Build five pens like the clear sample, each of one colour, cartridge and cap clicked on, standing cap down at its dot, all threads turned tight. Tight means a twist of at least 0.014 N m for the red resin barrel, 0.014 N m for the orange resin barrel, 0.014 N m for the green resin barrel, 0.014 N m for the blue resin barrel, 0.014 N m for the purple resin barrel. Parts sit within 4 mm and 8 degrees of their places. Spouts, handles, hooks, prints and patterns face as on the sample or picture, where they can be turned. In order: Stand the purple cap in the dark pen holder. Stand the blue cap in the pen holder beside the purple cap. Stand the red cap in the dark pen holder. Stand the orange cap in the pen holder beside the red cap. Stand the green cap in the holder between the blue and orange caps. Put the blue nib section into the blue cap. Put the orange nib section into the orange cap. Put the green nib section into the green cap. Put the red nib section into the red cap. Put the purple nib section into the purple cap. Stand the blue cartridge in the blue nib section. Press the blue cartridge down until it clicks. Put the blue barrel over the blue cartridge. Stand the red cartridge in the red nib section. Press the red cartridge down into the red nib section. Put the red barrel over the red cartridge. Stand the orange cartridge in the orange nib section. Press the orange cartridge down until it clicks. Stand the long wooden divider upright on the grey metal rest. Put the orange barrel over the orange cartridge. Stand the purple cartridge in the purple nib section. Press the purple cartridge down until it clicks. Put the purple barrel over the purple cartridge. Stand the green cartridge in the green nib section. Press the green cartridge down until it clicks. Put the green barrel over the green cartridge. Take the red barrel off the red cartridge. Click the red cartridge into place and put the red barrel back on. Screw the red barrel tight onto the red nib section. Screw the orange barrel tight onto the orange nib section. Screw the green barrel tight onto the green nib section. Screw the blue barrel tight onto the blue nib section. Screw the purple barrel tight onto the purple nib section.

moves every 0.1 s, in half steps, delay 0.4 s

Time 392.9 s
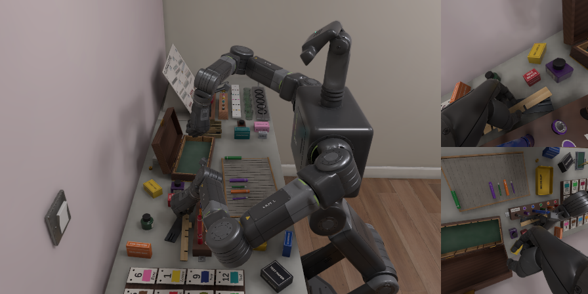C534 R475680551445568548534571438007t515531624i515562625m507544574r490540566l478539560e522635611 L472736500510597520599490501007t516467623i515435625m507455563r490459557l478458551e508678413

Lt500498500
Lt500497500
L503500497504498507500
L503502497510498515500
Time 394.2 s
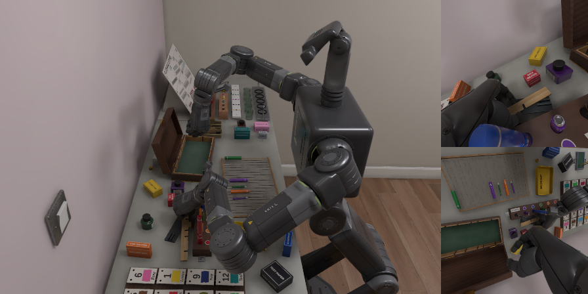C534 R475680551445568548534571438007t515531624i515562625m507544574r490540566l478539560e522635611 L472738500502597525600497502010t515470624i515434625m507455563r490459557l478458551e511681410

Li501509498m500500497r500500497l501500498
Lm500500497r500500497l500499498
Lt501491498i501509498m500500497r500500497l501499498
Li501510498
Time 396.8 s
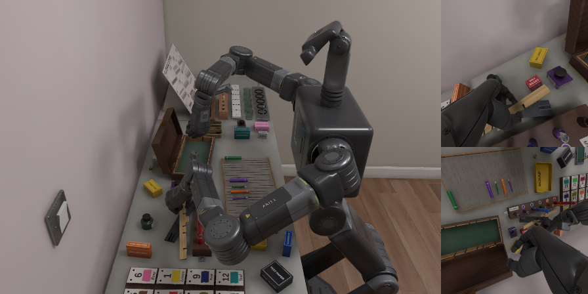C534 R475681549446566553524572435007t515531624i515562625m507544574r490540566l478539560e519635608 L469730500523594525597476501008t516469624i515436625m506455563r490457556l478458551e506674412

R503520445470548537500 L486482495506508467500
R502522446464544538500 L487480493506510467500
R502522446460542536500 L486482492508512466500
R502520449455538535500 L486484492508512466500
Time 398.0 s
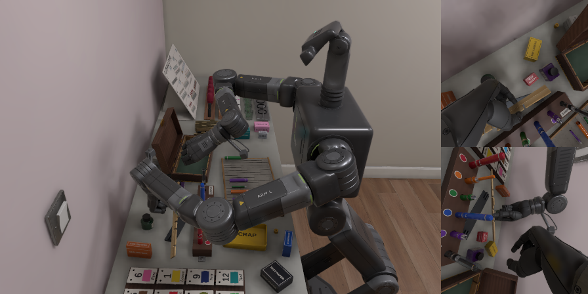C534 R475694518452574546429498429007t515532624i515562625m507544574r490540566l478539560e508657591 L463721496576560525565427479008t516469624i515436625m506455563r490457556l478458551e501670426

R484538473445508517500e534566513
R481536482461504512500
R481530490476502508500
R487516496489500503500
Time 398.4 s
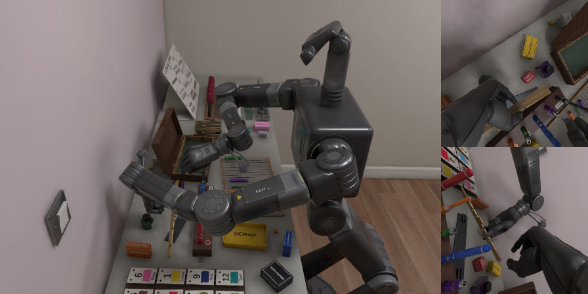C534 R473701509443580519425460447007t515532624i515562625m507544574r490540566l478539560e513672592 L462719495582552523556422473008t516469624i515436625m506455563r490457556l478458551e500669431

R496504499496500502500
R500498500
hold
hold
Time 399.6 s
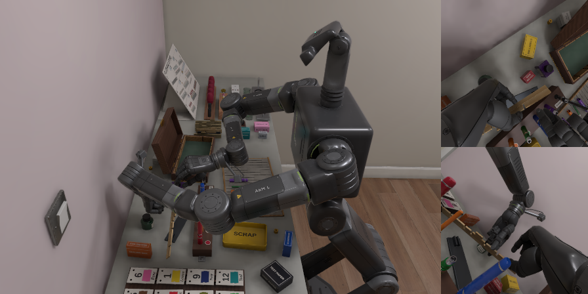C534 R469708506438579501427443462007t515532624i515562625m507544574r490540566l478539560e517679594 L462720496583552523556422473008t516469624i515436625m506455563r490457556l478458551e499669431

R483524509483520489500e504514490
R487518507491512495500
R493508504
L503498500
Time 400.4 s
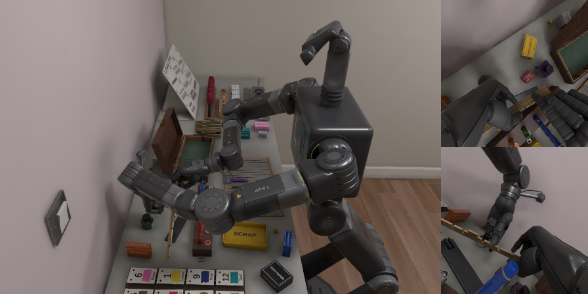C534 R465715509447585499416447487007t515532624i515562625m507544574r490540566l478539560e519684591 L462720496583552523556422473008t516469624i515436625m506455563r490457556l478458551e500669431

Rt500504500
Rt500504500i500496500
Rt500504500i500496500
Rt500504500i500496500
Rt500504500i500495500
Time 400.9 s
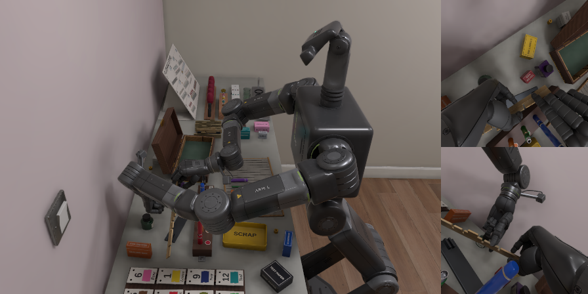C534 R465715509447585500416447487001t515535624i516559625m507544574r490540566l478539560e519684591 L462719496583552523556422473008t516469624i515436625m506455563r490457556l478458551e500669431

Rt500501500i500498500
Rt501506498i501493497m500500499l501500499
Rt501512495i502488494m500500497r500500497l501500497
Rt502517493i503484493
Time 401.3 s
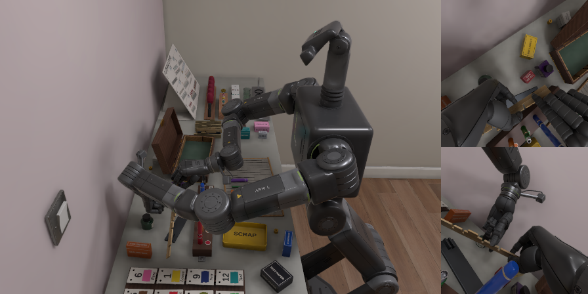C534 R465715509447585500416447487000t515538624i516556626m506544574r490540566l478539560e519684591 L462719496583552523556422473008t516469624i515435625m506455563r490457556l478458551e500669431

Rm500500497r500500497
Rm500500497r500500497l500500498
Rm500500497l501500498
Rm500500497r500500497l501501498
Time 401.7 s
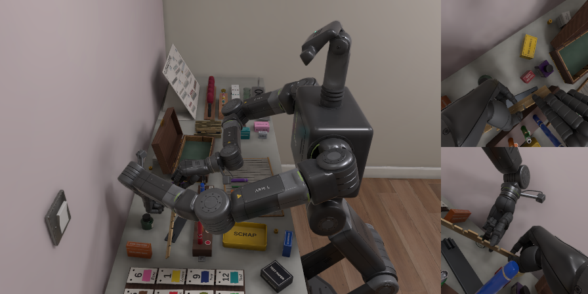C534 R465715509447585500416447487000t515540624i516554625m507544572r490540564l479539557e519684591 L462719496583552523556422473008t516469624i515435625m506455563r490457556l478458551e500669431

Rm500500497r500500497l500501498
hold
Rm500500497r500501497l500500498 Lt501493499i501508498
Lt500498499i500503499
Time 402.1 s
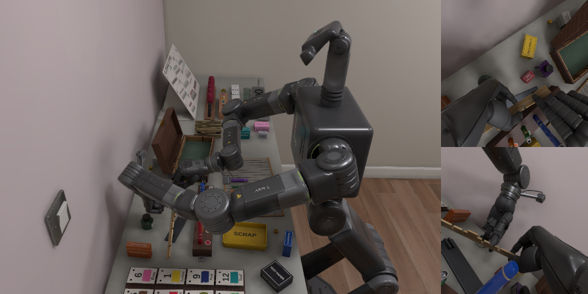C534 R465715509447585500416447487000t515540624i516554625m507544568r491540561l479540555e519684591 L462719496583552523556422473008t516469624i515435625m506455563r490457556l478458551e500669431

Rm500500497l500501498 Lt500501500i500499500
Lt500501500i500498500
Rm500501498r499501499 Lt500501500i500498500
Lt500502500i500498500
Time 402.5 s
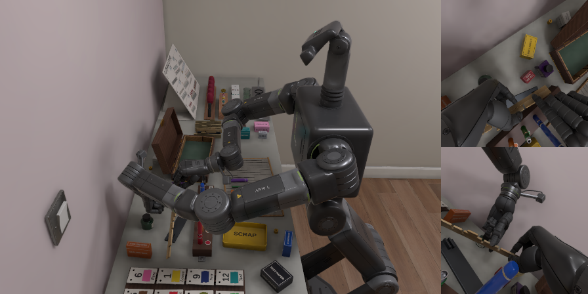C534 R465715509447585500416447487000t515540624i516554625m507544565r491541558l479540553e519684591 L462719496583552523556422473009t515469624i515435625m506455563r490457556l478458551e500669431

Lt500505500i500496500m500501502r500501502l500501501
Rr500502499l500501499 Lt500505500i500497500m500501506r500501504l500502504
Lt500504500m500502507l501503504
Lm500501507r500501506l501501505
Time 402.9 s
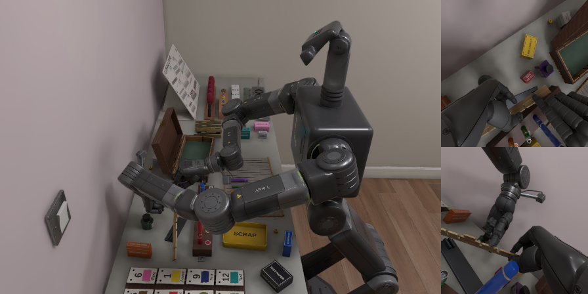C534 R465715509447585500416447487000t515540624i516554625m507545563r490542556l478541551e519684591 L462719496583552523556422473012t515471624i515433625m506455563r490457556l478458551e500669431

Lt500501500m500500505
Lm500499504r500500504l500500503
Lm500500502r500500502
L499496499m500500502r500500502l500500502
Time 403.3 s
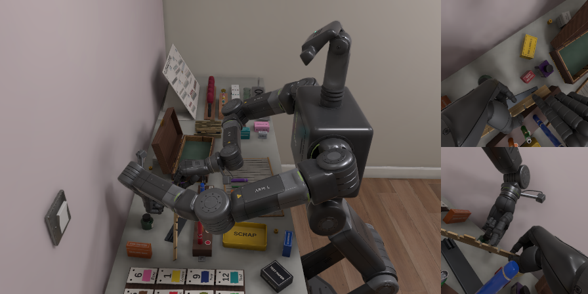C534 R465715509447585500416447487000t515540624i516554625m507545563r490543556l478542551e519684591 L462719496583552523556422473017t515476624i515430625m506457570r490459560l478461555e500669431

L493492496
L483486495
L477476492r500501501l501500501
L493452493500500503500t500501500
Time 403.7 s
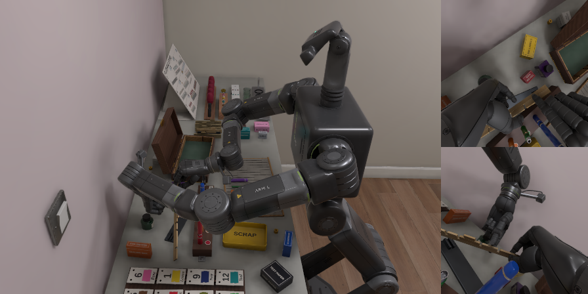C534 R465715509447585500416447487000t515540624i516554625m507545563r490543556l478542551e519684591 L462719495583552523556422473017t515476624i515430625m507457573r490459564l478461558e499669431

L515428490502498507500
L535414475503498517500e509472406
L541412454505496530500
L538420426507496545500
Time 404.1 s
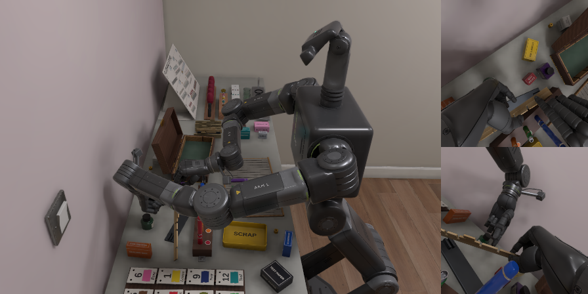C534 R465715509447585500416447487000t515540624i516554625m507545563r490543556l478542551e519684591 L459715494582552523557422473018t515476624i515430625m507457574r490460566l479461559e498666433

L526434403508494555500
L513456385510494562500
L500476378511494566500
L488498377510494565500
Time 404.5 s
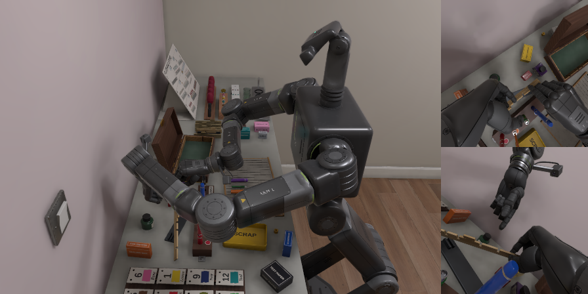C534 R465715509447585499416447487000t515540624i516554625m507545563r490543556l478542551e519684592 L465699487570566526571435473018t515477624i515430625m507457574r490460566l479461560e503661410

Rt503514494 L476514380510494562500
L465530389510494556500e606504421
L457542395508494552500
L446554409507496542500
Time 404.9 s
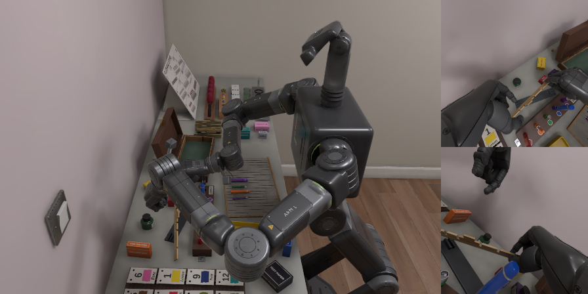C534 R465715508447585500416447486000t515540624i516554625m507545563r490543556l478542551e519684591 L463695463534588534593474474018t515477624i515430625m507457574r490460566l479461560e522661383

L438564423505496535500
L441560449503496523500
L451550470502498513500
L473528488
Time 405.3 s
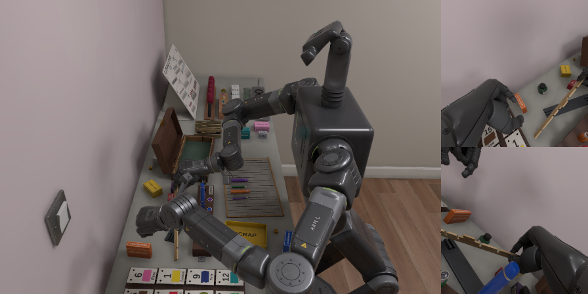C534 R465715508447585500416447486000t515540623i517554625m507545563r490543556l478542551e519684591 L454703442501592539597509477018t515477624i515430625m507457574r490460566l479461560e540662371

hold
L501498501
hold
hold
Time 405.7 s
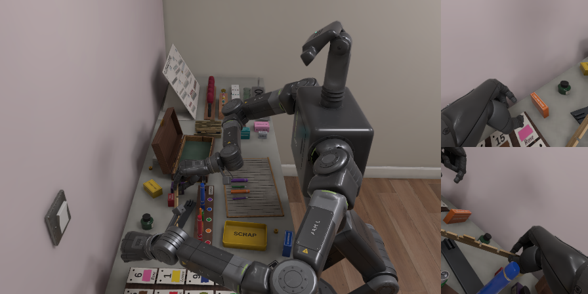C534 R465715508447585500416447486000t515540623i517554625m507545563r490543556l478542551e519684592 L444713434491591541595520478018t515477624i515430625m507457574r490460566l479461560e540667372

hold
hold
L502496507
hold
L502496507
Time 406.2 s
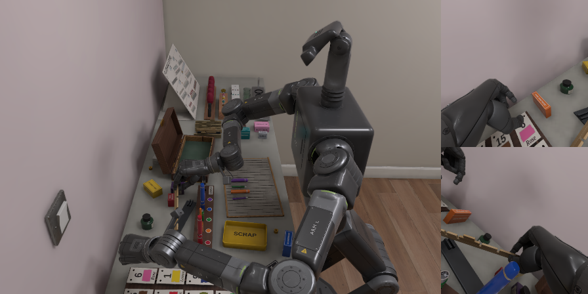C534 R465715508447585500416447486000t515540623i517554625m507545563r490543556l478542551e519684591 L443713434490591541596520478018t515477624i515430625m507457574r490460566l479461560e540667372

hold
hold
hold
R501506501498504490500
R500514503497510477500
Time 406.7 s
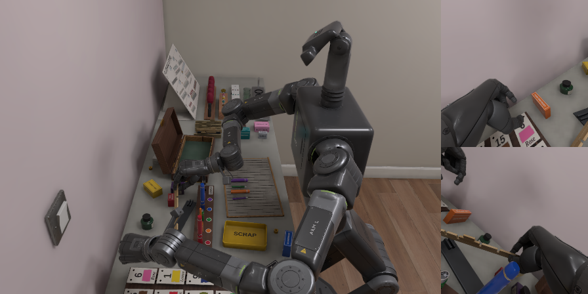C534 R465715508447585500416447486000t515540623i517554625m507545563r490543556l478542551e519684591 L443713435490591541596520478018t515477624i515430625m507457574r490460566l479461560e540667372

R497524503495516468500
R496530504495518462500
R497534506495516462500
R499534507495512468500e493500487
R499536507495508473500t504515495
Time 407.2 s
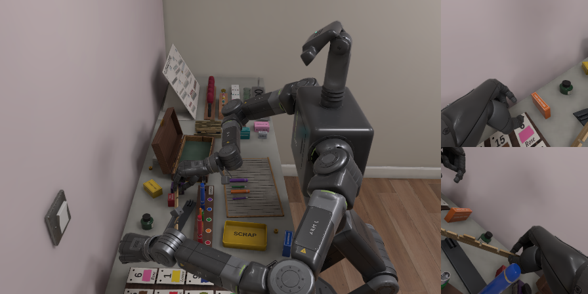C534 R465717509455589501411455491000t515540623i517554625m507545563r490543556l478542551e518685589 L443713435490591541596520478018t515477624i515430625m507457574r490460566l479461560e540667372

R497534506495506479500
R499536507495504482500
R500534506495502487500
R500526506496502493500
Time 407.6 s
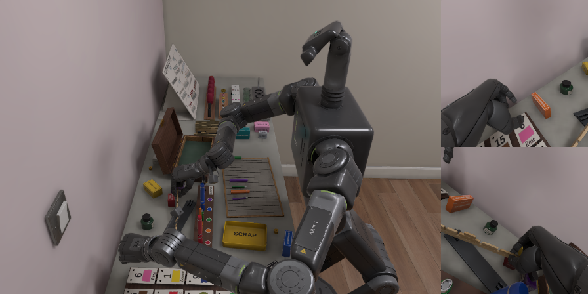C534 R465724509478597501403478501000t515540623i517554625m507545563r490543556l478542551e517686587 L443713435490591541596520478018t515477624i515430625m507457574r490460566l479461560e540667372

R502518504
R502508504499500499500
hold
hold
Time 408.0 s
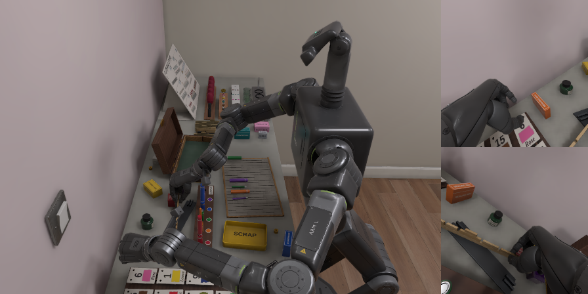C534 R465732510489599498401489504000t516540624i517554625m507545563r490543556l478542551e518688586 L443713435490591541596520478018t515477624i515430625m507457574r490460566l479461560e540667372

hold
hold
hold
hold
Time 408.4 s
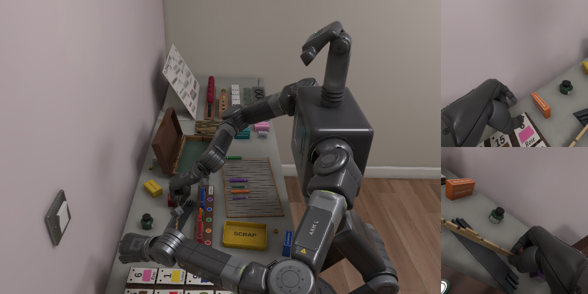C534 R465733510490599497401490505000t516540624i517554625m507545563r490543556l478542551e519688587 L443713435490591541596520478018t515477624i515430625m507457574r490460566l479461560e540667372

R502498504
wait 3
R503500500
R503504500
R503506503
R503504503
R503504503
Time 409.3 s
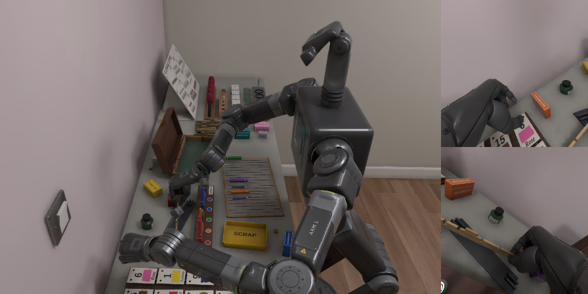C534 R465733511490599497401490505000t516540624i517554625m507545563r490543556l478542551e519688587 L443713435490591541596520478018t515477624i515430625m507457574r490460566l479461560e540667372

R501504501
R501504501
R501504501
hold
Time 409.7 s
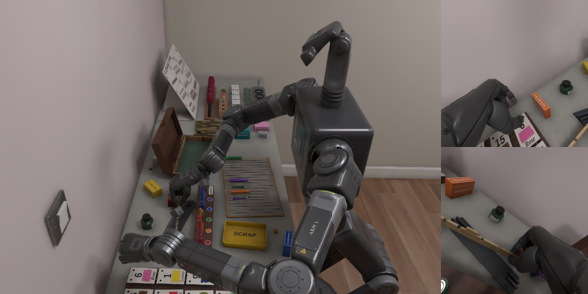C534 R465735511490599497401490505000t516540624i517554625m507545563r490543556l478542551e519689587 L443713435490591541596520478018t515477624i515430625m507457574r490460566l479461560e540667372

hold
hold
Rt501508497i501492497
Rt500499500i500499500
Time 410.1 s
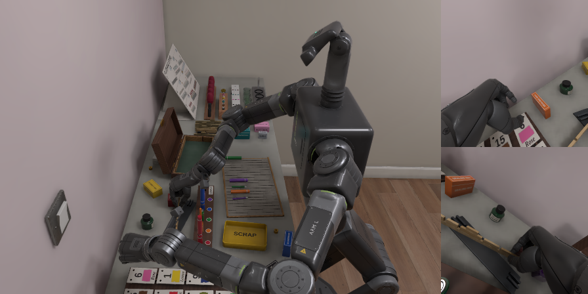C534 R465736511490599497401490505000t516540624i517554625m507545563r490543556l478542551e520689587 L443713435490591541596520478018t515477624i515430625m507457574r490460566l479461560e540667372

Ri500501500
Rt500499500i500502500
Rt500498500i500502500
Ri500503500
